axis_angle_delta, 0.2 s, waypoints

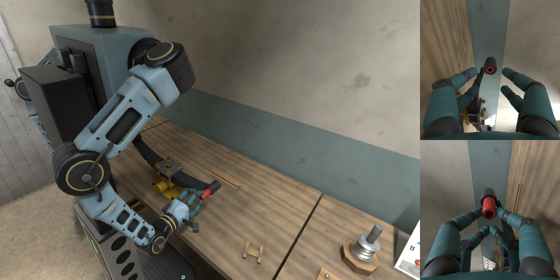R 144 -237 169, 99 14 -4, -3 -1 -100, 17, tips 19 -17 130, 19 16 130, -19 4 131, -19 -6 131. L 115 289 169, 99 -14 -1, 1 0 100, 40, tips 19 28 131, 19 -29 131, -19 -28 131, -19 28 131. Base. Camera -245 -627 740, 64 56 -52, 66 -75 2

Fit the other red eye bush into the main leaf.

right position: 1.4 0.0 0.0; rotation: 0.50 0.49 -0.71 0.1; gripper: 0.2; thumb: 0.0 1.5 -0.5; index: -0.1 -2.5 -1.3; middle: 0.0 -2.5 -1.6; ring: 0.0 2.5 -1.5
left position: 0.0 -0.1 0.0; rotation: 0.26 -0.17 -0.95 0.4; gripper: 4.0; thumb: 0.0 0.0 0.0; index: 0.0 -0.1 0.0; middle: 0.0 0.1 0.0; ring: 0.0 0.1 0.0
base: 0.1 0.0 0.0
